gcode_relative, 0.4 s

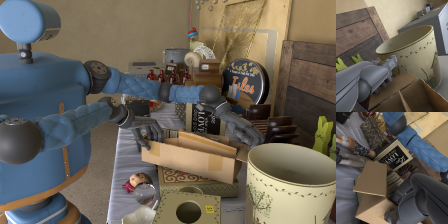R 376 257 132, 25 22 -94, 6 97 24, 1, tips 17 36 123, 24 51 123, 6 56 125, -14 62 121. L 659 378 143, 24 -21 -95, -97 -9 -22, 0, tips 67 -95 79, 27 -81 105, 6 -85 111, -16 -79 106. Camera 956 -387 533, -58 75 -31, 79 61 0

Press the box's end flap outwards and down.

T1 G91 G1 X0.0 Y0.0 Z0.0 A0.0 B0.0 C0.0 S0.1
T2 G91 G1 X-4.1 Y-1.2 Z-24.5 A-0.3 B1.8 C0.0 S0.0
